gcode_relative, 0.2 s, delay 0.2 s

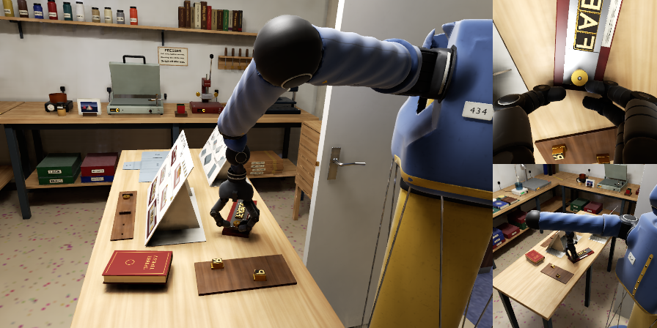R 293 -668 32, -1 0 -100, -32 95 0, 28, tips 0 -26 159, 15 25 161, -15 24 160. Base. Camera 1184 -283 624, -87 -35 -35, -39 92 6

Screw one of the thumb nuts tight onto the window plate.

G91 G1 X-8.7 Y-3.1 Z-0.5 A0.0 B0.0 C13.2 S26.7
M100 (base) 0.1 -0.1 0.1
